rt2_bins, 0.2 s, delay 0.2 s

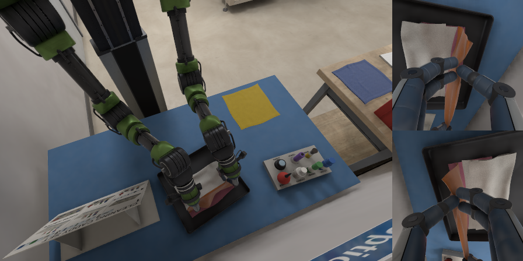R 683 -70 967, 13 0 -99, -99 6 -13, 0, tips 0 -6 144, 12 6 146, -12 7 145. L 682 94 968, 12 0 -99, 99 8 12, 0, tips 0 8 143, 12 -8 145, -12 -7 145. Base. Camera 786 -94 1738, -41 22 -88, 52 85 -3

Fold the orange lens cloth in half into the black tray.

0 129 128 122 127 124 127 254 128 128 128 128 128 128 128 128 128 128 128 123 128 123 128 255 128 128 128 128 128 128 128 128 128 128 128 128
